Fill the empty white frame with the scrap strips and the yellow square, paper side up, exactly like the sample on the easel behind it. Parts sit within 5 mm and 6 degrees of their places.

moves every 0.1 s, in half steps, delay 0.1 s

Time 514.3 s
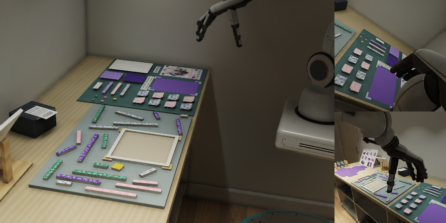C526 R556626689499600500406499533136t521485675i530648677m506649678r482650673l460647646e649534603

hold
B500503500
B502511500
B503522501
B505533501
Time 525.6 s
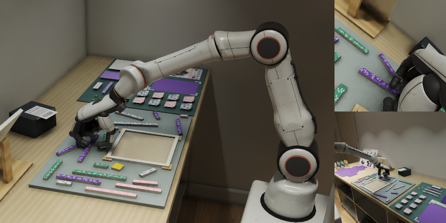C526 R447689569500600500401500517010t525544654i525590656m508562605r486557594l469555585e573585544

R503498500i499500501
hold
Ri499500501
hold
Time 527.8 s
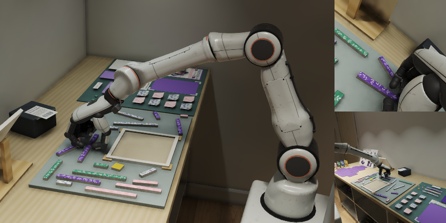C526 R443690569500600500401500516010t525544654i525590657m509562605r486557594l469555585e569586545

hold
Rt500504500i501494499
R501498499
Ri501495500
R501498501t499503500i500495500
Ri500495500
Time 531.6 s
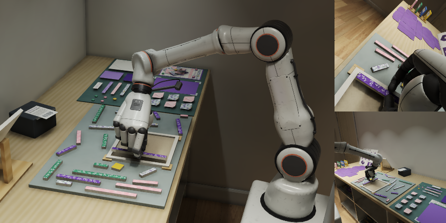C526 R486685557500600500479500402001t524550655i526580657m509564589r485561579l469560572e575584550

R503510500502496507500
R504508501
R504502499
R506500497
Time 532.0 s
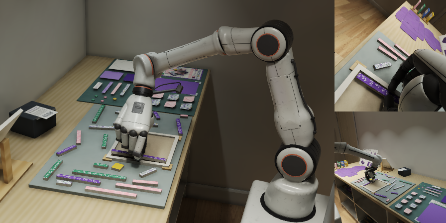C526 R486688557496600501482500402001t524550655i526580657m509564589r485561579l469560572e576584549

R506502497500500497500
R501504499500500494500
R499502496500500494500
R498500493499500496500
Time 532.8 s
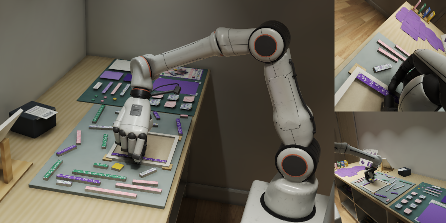C526 R486689554501600500482500402001t524550655i526580657m509564589r485561579l469560572e574585549

Ri501496499
R501500499t500503498i500498499
Rt500499500i500501500
R501498499
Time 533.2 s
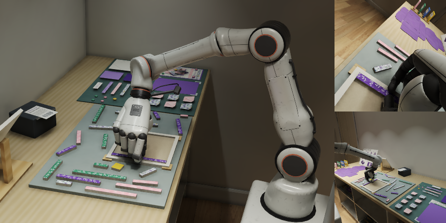C526 R486689554500600500482500402001t524549655i526579657m509564589r485561579l469560572e574585549

R501492499t500498500i500503500
R501486499t500497500i499503500
R503482500t500496500i499504500
R499478499t500499500i499504500m500498507r500499502l500500503
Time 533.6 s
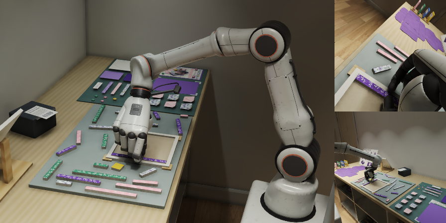C526 R486687554500600500482500402004t524547655i526582656m509564589r485561579l469560572e574585549

R484476485t500501500m500499508r500497509l501497507
R463478467m500500508r500498506l501498505
R435488443500498500500m500500503r500499504l501497507
R414498425500496500500m500500503r501498505l501499506
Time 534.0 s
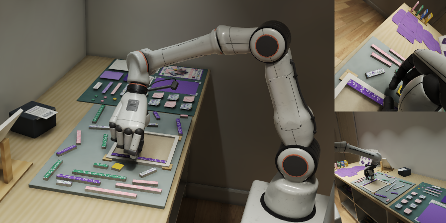C526 R482683550500600500482500402006t524547655i525586657m509563597r486558586l469557578e573585548

R409510421m500500503
R420516431500498503500m500500503r500498504
R443520450m500500503r499500503l500500501
R463520467499498504500m500500503
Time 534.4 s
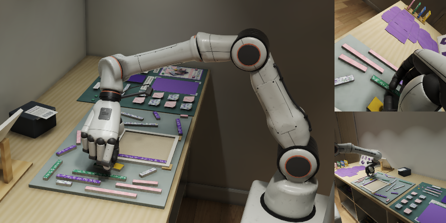C526 R463685535502600501484501401006t524547655i525586657m509563600r486556591l470556584e559591546

R483512483m500500503r500501502
Rm500500503
hold
Rm500500502
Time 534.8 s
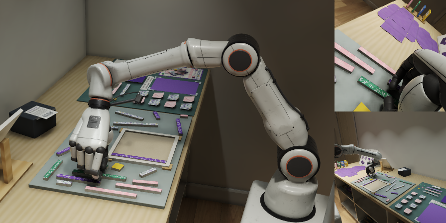C526 R458688530501600500485501401006t524547655i525586657m509562603r486557594l469556584e555594545

hold
hold
R501500504
R502504507500502500500
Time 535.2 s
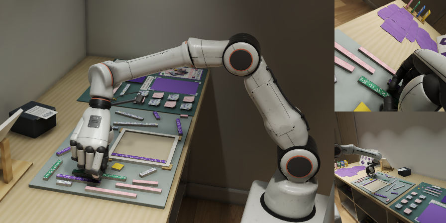C526 R458688530500600500485500401006t524547655i525586657m509562605r486557594l469556584e555594545

R501508504
R501508501
R501506501
hold
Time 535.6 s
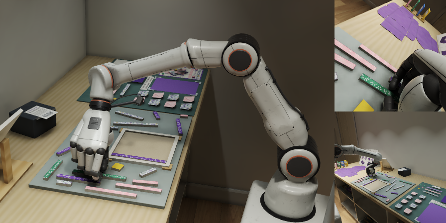C526 R458690531501600500484500401006t524547655i525586657m509562605r486557594l469556584e555594545

R503500500
hold
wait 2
Rt500505500i500495500
hold
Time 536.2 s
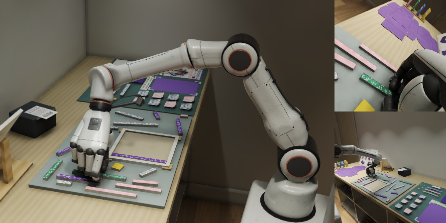C526 R458690531501600500484500401006t524547655i525586657m509562605r486557594l469556584e555594545

Rt500505500i500495500
Rt500503500i501495500
Rt500498500i500499500
R501498501t501501498i501497498m500500499r500501499l501500499
Rt501504497i501496497m500500496r500500496l501500496
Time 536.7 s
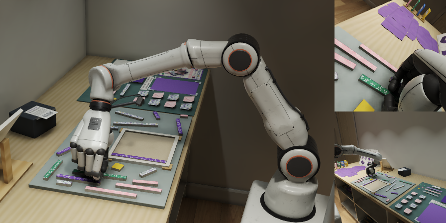C526 R458690531500600500484500401000t524551656i526581658m509562605r486557594l469556584e555594545

R501498501499500501500t501505497i501495497m500499495
Rm500500495r500500496l501501496
Rt501506497i501494497m500500495r500500496l501501496
Rm500500496r500500496
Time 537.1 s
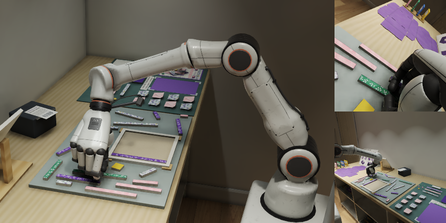C526 R458690531500600500484500401000t525550655i526581656m509561600r486557590l470556580e555594546

R503494500m500500496r500501496l500501497
R503490500m500500496r500501496l500501497
R501484501
R503478503500502500500m500500496r499501496l500501497
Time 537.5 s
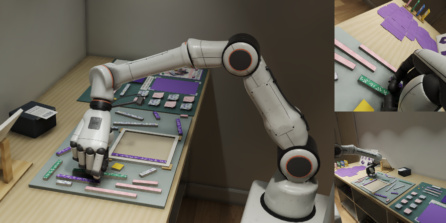C526 R458689531500600500484500401000t525550655i526581656m509562595r486557584l470558576e555594546

R514472511500512500500
R529470522500524500500m500501497r499502498l500501498
R546474539500540500500
R560478553500554500500m500502498r500502499
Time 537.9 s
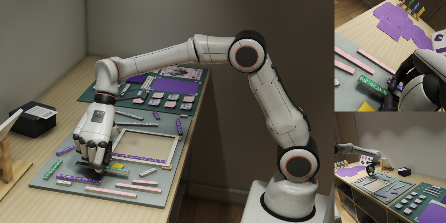C526 R461684533500600500475500403000t525550655i526581656m509562591r486558581l469559573e561590545

R570482560501562501500
R573486559501566501500r500502499
R575492561500566500500
R573496562501566499500
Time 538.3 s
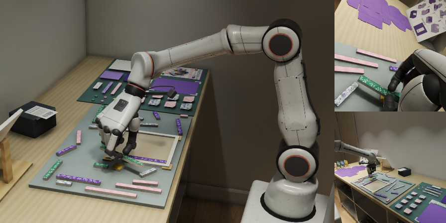C526 R474680545500600500435499424001t525550655i526581656m509564589r486560580l469559573e584581543

R572500561503566500500
R572502561503566500500
R572506561503566500500
R569508561503564497500
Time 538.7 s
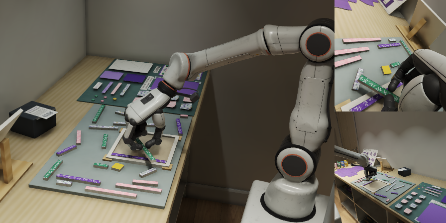C526 R490680559499600499406499466001t525550655i526581656m509564589r486561580l469559573e606578535

R565512557503560497500
R555514550504552499500
R540516536506536497500
R526514522504522496500
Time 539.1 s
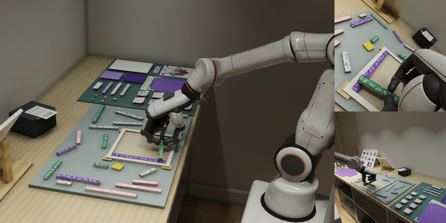C526 R504683571498600498401499510001t525550655i526581656m509564589r486561580l469559573e621580526

R512510511503510497500
R503502506
R501500501501500499500
R500500500501500499500
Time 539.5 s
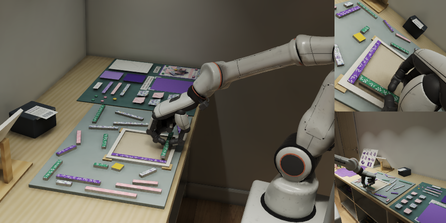C526 R507685574499600500402499521001t525550655i526580656m509564589r486561580l469559573e623581525

hold
hold
hold
hold
hold
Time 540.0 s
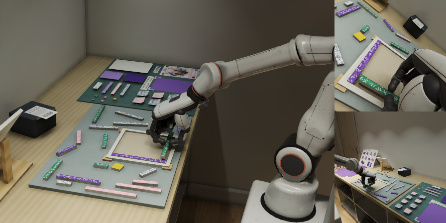C526 R507685574500600500402500521001t525550655i526580656m509564589r486561580l469559573e623581525

R500500500
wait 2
R500504500503502500500
R500510500504504499500
R500510500507502498500
R500508500
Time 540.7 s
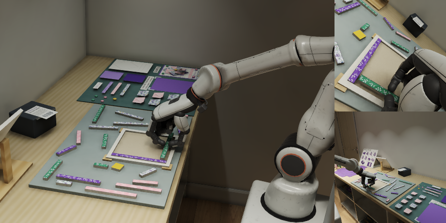C526 R507687574501600502403500523001t525550655i526580656m509564589r486561580l469559573e623581525

R500504497503500500500
R501502496
R501502496497500500500
R503504500493500502500
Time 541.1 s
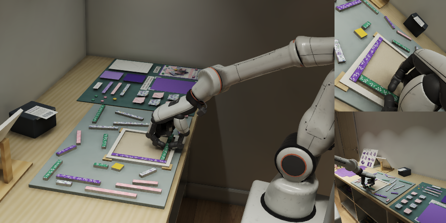C526 R507688574501600504403500522001t525550655i526580656m509564589r486561580l469559573e624581526

R504504501493500502500
R507502501496500501500
R510498498
R511498497
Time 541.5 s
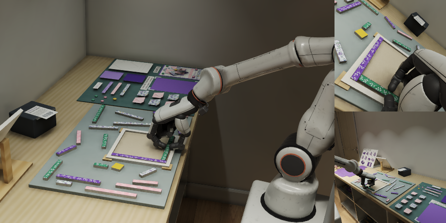C526 R508689573500600500403500522001t525550655i526580656m509564589r486561580l469559573e623581525

hold
hold
Rt500505498i500496498
R503502500t500502499i500498499
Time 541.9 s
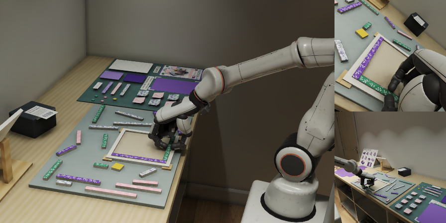C526 R509688573500600500403500522000t525551654i526581656m509564589r486561580l469559573e625581524

Rt500499500i500501500
R501498501t500498500i500501500
R501492501t500497500i500502500
R500488500t500497500i500503500
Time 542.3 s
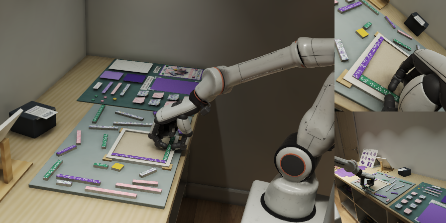C526 R510688573500600500403500522002t524550654i526582657m509564589r486561580l469559573e625581524

R500484500t500493500i499507500m500498506r500499502l501498503
R497480503t500493500i499508500m500497510r500497509l501496505
R485474516m499498512r500499507l501497508
R467474532500498500500m499500509r500499504l500499504
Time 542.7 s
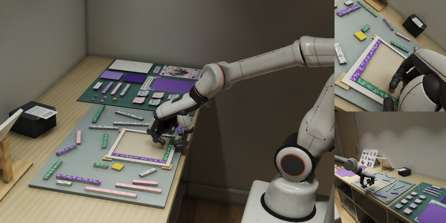C526 R509684574500600500403500522011t524543654i525590657m509561597r486558585l470556577e626581524

R440478553499496499500m500501506r500500503l500500502
R418484574499496499500l500500502
R407492585500496500500m500500502r500500503l501499504
R405494587500496503500r500500503l501500502
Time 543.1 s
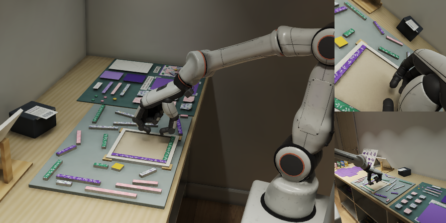C526 R495680586501600499402501520014t524541654i525592657m509562604r486558589l469555581e612578531

R403498589501494504500m500500501r500500503l501500503
R403500589501494504500r500499502
R404506588503496503500r500499502
R403508589503496503500
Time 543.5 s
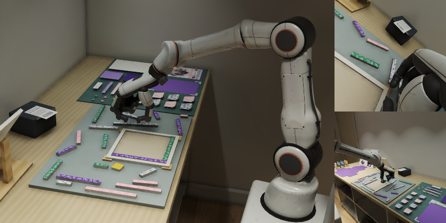C526 R474680605501600499401501515014t524541654i525592657m509562605r486558593l470555584e589580547

R405512587501496504500
R405512587501496504500
R414514578501496504500
R425516566
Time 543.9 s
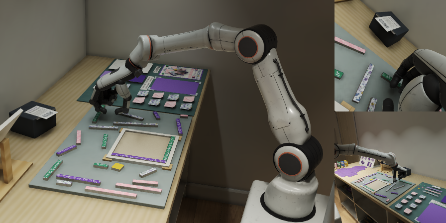C526 R453683624502600499401502512014t524541654i525592657m509562605r486557594l470555585e568591564

R446518551503498506500
R465516530
R485506513
hold
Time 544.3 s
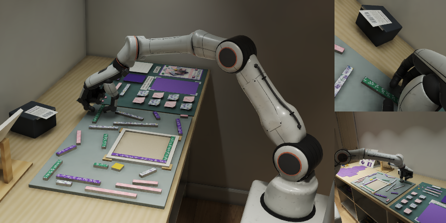C526 R442688634501600499401501510014t524541654i525592657m509562605r486557594l470555585e556603573

R500496500501500501500
hold
hold
hold
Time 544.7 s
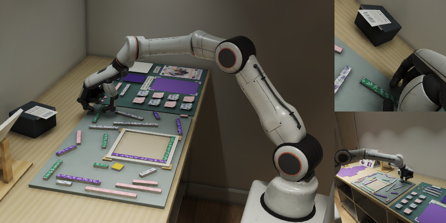C526 R442687634500600500401500510014t524541654i525592657m509562605r486557594l470555585e556604574

hold
R503496497
hold
R501496499
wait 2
R503502497t500503500i500497500
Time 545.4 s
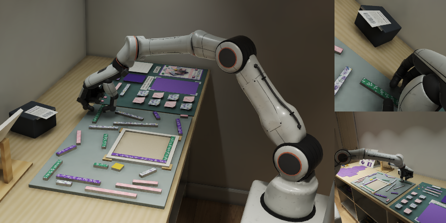C526 R442687634500600500401500510014t524541654i525592657m509562605r486557594l470555585e556603574

R503506497t500505500i500495500
R503508497i500495500
R501508499i500495500
R501506499t500502500i501495500
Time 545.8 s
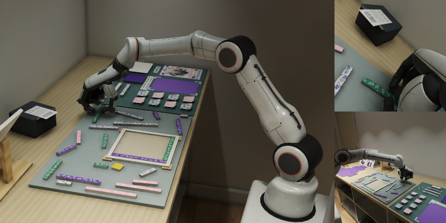C526 R442688633500600500401500510008t524546654i525588657m509562605r486557594l470555585e556603573

Rt500502500i501495500
R503500500t500503501i501495500
R501498501t500503500i500495500
R501498501t500504500i500495500
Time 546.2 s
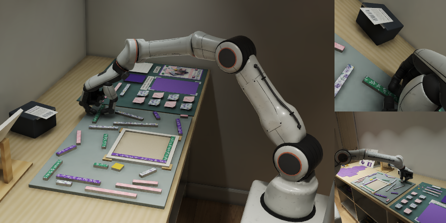C526 R442690633500600500401500510003t524548655i526582657m509562605r486557594l470555585e556603574

Rt500504500i500500499
Rt500500499i500498499
Rt501502498i501496498m500500498r500500498l500500498
Rt501504497i501493497m500499495r500500496l501500496
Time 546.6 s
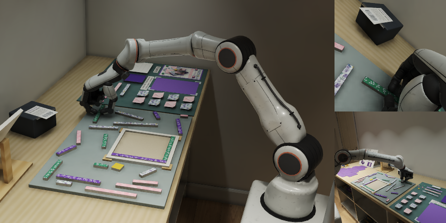C526 R442690634500600500401500510000t524550655i526581657m509562605r486557594l470555585e556603574

Rt501506497r500500496
R501496499t501507497i501494497m500500495r500500496l501501496
R501494499m500500495r500500496l501501496
R501486499r499500496
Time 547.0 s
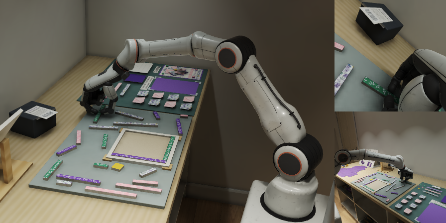C526 R442690634500600500401500510000t524549655i526579657m509561600r486557589l470556580e556603574

R503480500m500500496r499501496l500501497
R507474490500496500500m500500496r500501496l500501497
R518472473500486500500
R532472447500472500500m500501496r500501496l500501497
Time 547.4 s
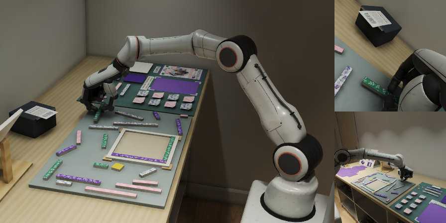C526 R443686633500600500400500509000t524549655i526579657m509561594r486558584l470557576e557602573

R547474423500456500500
R558480403500446500500
R563486394499440499500m500502498r499502499l500501499
R565490393497438497500
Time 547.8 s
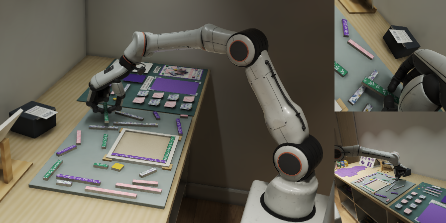C526 R452681618499600502402499479000t524549655i526579657m509562590r486559580l469558573e564595567

R565494393496438496500
R565498393496440496500
R564502390496438496500
R566504391496438496500
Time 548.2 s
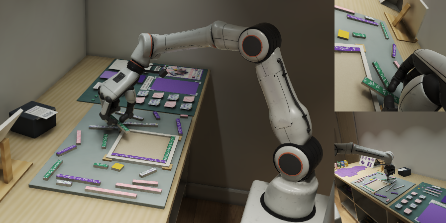C526 R465680595499600502421500438001t524549655i526579657m509564589r486560580l469559572e571589560

R565508393496438496500
R563510397496442496500
R555512408496448496500
R545514427496458496500
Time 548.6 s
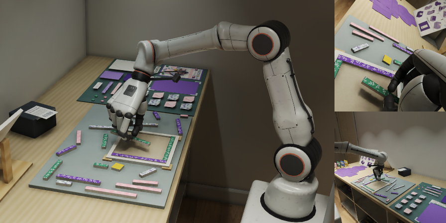C526 R479682572498600502456501410001t524549655i526579657m509564589r486560580l469559572e575585553

R532518450497470494500
R519514471496484496500
R508506489497494497500
R503500497
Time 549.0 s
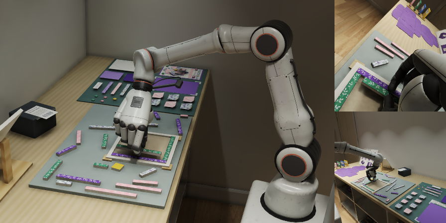C526 R486685560499600501478501402001t524549655i526579657m509564589r486560580l469559572e575584550

hold
R501500501499500499500
hold
hold
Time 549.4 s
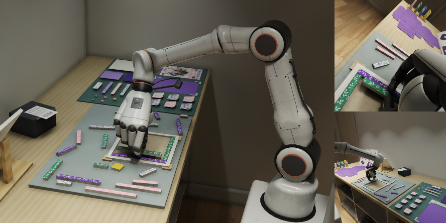C526 R486685560500600500479500402001t524549655i526579657m509564589r486560580l469559572e575585551

R501498499
hold
R504502499500498500500
R506508500500496500500
R506510500500496500500
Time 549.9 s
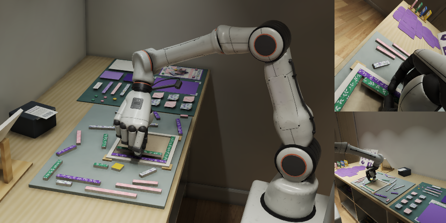C526 R486686560500600500480500402001t524549655i526579657m509564589r486560580l469559572e574585551

R504508499
R501506493
R501502490
R504500490
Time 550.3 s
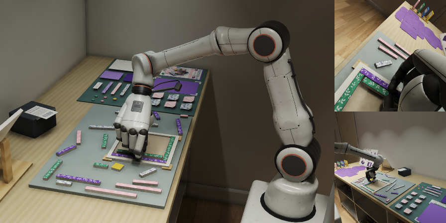C526 R486688559500600500481500402001t524549655i526579657m509564589r486560580l469559572e574585551

R504498493
R504498496
hold
hold
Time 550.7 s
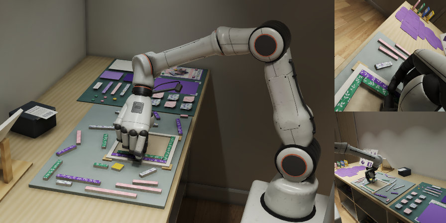C526 R487688558500600500481500402001t524549655i526579657m509564589r486560580l469559572e574585550

hold
hold
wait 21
R501500499t500504498i500497499
Rt500501500i500499500
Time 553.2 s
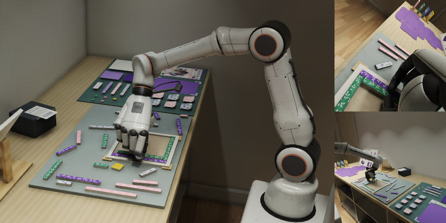C526 R487688558500600500481500402001t524549655i526579657m509564589r486560580l469559572e574585550

Rt500499500i500501500
R501496499t500498500i500503500
R503492500t500497500i500504500
R501486501t500497500i499504500
